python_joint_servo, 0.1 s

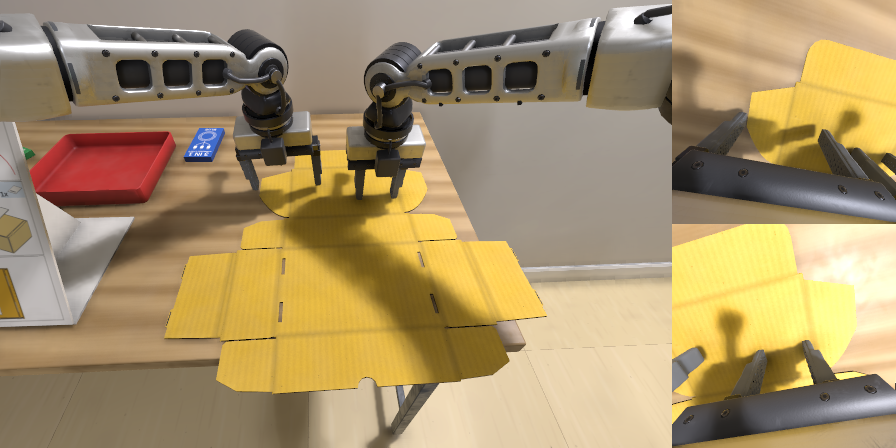R joints 99 19 -113 75 -81 69 -127, 541 -92 16, 11 0 -99, 2 -100 0, 50. L joints 97 15 -109 68 -81 69 -127, 563 67 28, 14 -5 -99, 1 -100 5, 100. Torso joints 313. Base. Head -2 47. Camera 118 -3 385, 68 -3 -73, -4 -100 0
right.servo_j([1.725, 0.326, -1.977, 1.311, -1.420, 1.204, -2.213])
right.gripper.move(0.050)
left.servo_j([1.696, 0.264, -1.909, 1.189, -1.418, 1.208, -2.223])
left.gripper.move(0.100)
torso.move(0.313)
base.move(0.000, 0.000, 0.000)
head.move(-0.040, 0.820)

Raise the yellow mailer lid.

right.servo_j([1.710, 0.325, -1.985, 1.306, -1.428, 1.189, -2.210])
left.servo_j([1.695, 0.262, -1.909, 1.183, -1.418, 1.209, -2.226])
